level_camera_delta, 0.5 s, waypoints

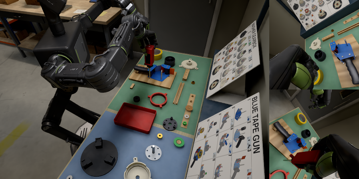R 35 505 794, 28 96 -9, 30 0 95, 35, tips 21 21 124, 20 71 126, 3 70 125, -13 69 120, -27 86 110. L 14 540 1042, 0 100 0, -99 0 16, 0, tips 21 -44 80, 17 -48 124, 6 -43 75, -10 -40 66, -22 -39 60. Base. Camera 799, -5 70 71, 100 7 0

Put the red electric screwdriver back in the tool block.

R492499374500532500485t498544482i500474492m502487495r500496499l499500500 L500500500t500500500i500500500m500500500r500500500l500500500 B500500500
